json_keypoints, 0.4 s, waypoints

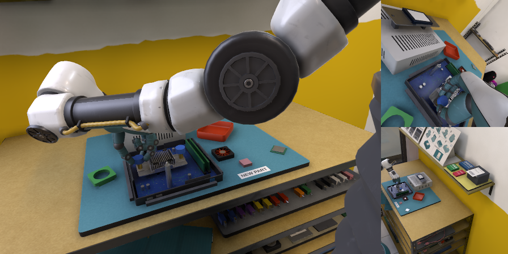R 503 -296 66, 0 0 -100, -57 -82 0, 17, tips 16 31 123, 23 63 124, 5 63 124, -10 40 63, -21 39 57. Base. Camera 233 118 356, 28 -86 -42, -96 -27 -7
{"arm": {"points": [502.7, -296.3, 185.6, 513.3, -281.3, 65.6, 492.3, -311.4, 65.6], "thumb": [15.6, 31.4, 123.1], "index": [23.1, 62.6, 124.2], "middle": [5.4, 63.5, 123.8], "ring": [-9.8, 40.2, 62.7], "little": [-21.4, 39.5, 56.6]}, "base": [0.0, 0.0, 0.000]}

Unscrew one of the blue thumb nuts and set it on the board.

{"arm": {"points": [502.9, -297.1, 185.1, 503.8, -286.5, 65.1, 501.3, -307.4, 65.0], "thumb": [17.7, 56.5, 113.5], "index": [21.2, 50.8, 120.3], "middle": [6.0, 51.3, 119.0], "ring": [-9.7, 40.4, 57.9], "little": [-20.9, 40.2, 53.5]}, "base": [-0.1, 0.0, 0.000]}
